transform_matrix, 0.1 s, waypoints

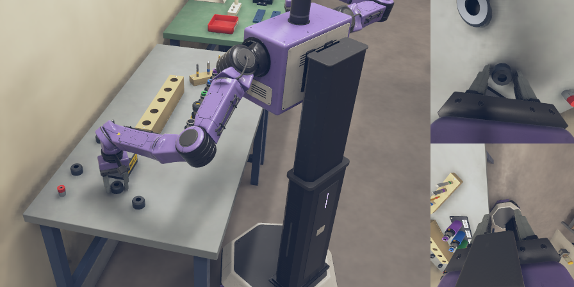R 390 -420 273, 0 0 -100, -68 -73 0, 54. L 285 578 18, 0 1 -100, 40 92 1, 53. Base. Camera -848 1182 1125, 59 -55 -60, -67 -74 1
right matrix: 0.734 -0.680 0.000 0.390 -0.680 -0.734 0.003 -0.420 -0.002 -0.002 -1.000 0.273; gripper: 0.054
left matrix: -0.916 0.400 -0.002 0.285 0.400 0.916 0.010 0.578 0.006 0.008 -1.000 0.018; gripper: 0.053
base: 0.000 0.000 0.000

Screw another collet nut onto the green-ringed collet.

right matrix: 0.724 -0.690 0.000 0.390 -0.690 -0.724 -0.002 -0.420 0.001 0.002 -1.000 0.273
left matrix: -0.917 0.399 0.001 0.285 0.399 0.917 0.005 0.578 0.001 0.005 -1.000 0.018; gripper: 0.031
base: 0.001 0.000 0.000
